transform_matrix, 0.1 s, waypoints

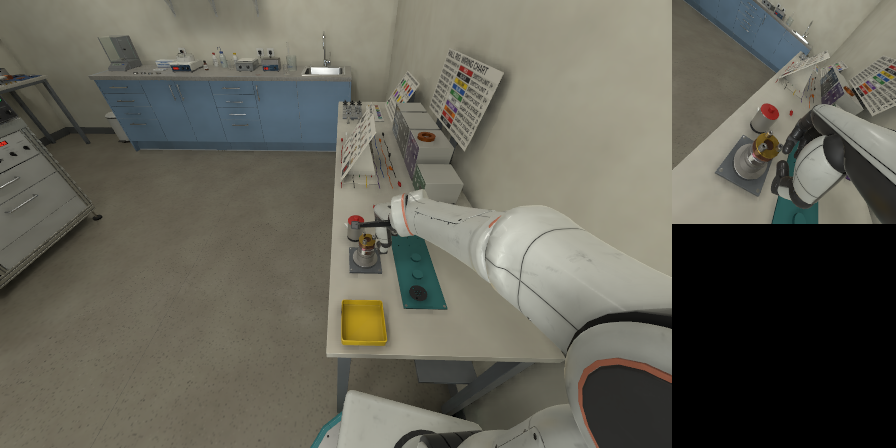R 568 160 114, 6 1 -100, 98 20 7, 4, tips 24 49 154, 25 86 157, 9 62 105, -14 57 94, -30 56 85. Camera 21 175 682, 72 17 -68, 23 -97 0
matrix: -0.197 0.978 0.064 0.568 0.980 0.197 0.015 0.160 0.002 0.065 -0.998 0.114; gripper: 0.004; thumb: 0.024 0.049 0.154; index: 0.025 0.086 0.157; middle: 0.009 0.062 0.105; ring: -0.014 0.057 0.094; little: -0.030 0.056 0.085

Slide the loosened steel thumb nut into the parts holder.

matrix: -0.186 0.981 0.054 0.568 0.982 0.186 0.012 0.182 0.001 0.055 -0.998 0.113; gripper: 0.005; thumb: 0.024 0.047 0.154
